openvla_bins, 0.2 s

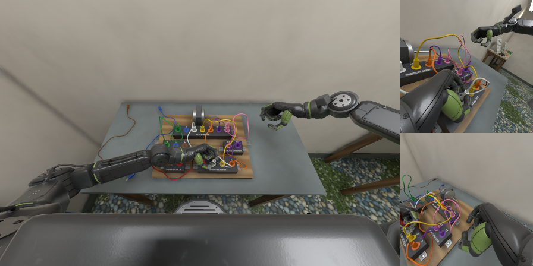R 263 -36 550, -54 65 53, -40 -76 52, 12, tips 17 28 106, 17 66 108, 6 44 74, -10 41 66, -21 39 60. L 64 123 552, 75 64 20, -52 74 -43, 0, tips 19 -37 106, 18 -57 109, 7 -45 63, -11 -44 55, -22 -42 51. Base. Head 0 56. Camera 588, 0 -56 -83

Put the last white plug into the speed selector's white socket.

128 128 128 128 128 128 31 128 128 128 128 128 128 128 128 128 128 128 128 128 128 128 128 129 127 128 128 128 1 128 128 128 128 128 128 128 128 128 128 128 128 128 128 128 128 128 128 128 128
